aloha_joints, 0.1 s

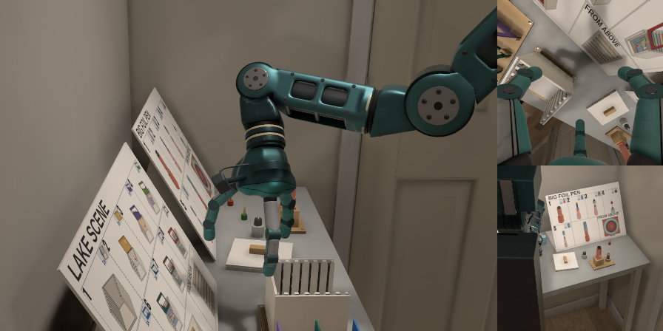R joints 0 30 66 34 -113 62, 526 54 127, 9 0 -100, 57 -82 6, 130, tips 0 -73 153, 63 37 153, -63 37 153. Torso joints 811. Base. Camera 289 809 511, 30 -90 -31, -94 -33 3
[0.005, 0.522, 1.157, 0.599, -1.965, 1.080, 0.88, 0.000, -0.073, 0.153, 0.063, 0.037, 0.153, -0.063, 0.037, 0.153, 0.811, 0.000, 0.000, 0.000]

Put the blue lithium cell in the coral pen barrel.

[0.045, 0.429, 1.344, 0.639, -1.929, 1.218, 0.78, 0.000, -0.067, 0.153, 0.054, 0.032, 0.153, -0.054, 0.032, 0.153, 0.811, 0.000, 0.000, 0.000]
